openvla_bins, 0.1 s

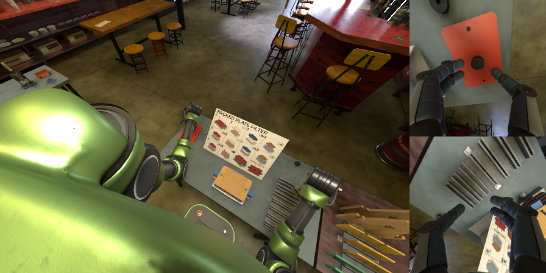R 468 255 660, 1 55 84, -95 26 -17, 46, tips 0 -32 145, 12 30 147, -12 31 147. L -111 -72 1003, 0 55 84, -68 -61 40, 48, tips 0 33 146, 12 -32 147, -12 -32 147. Base. Camera 888, 0 -55 -84

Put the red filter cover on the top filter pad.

128 128 128 128 128 128 93 128 128 128 128 128 128 128 128 128 128 128 128 128 128 128 96 128 128 128 128 128 128 128 128 128 128 128 128
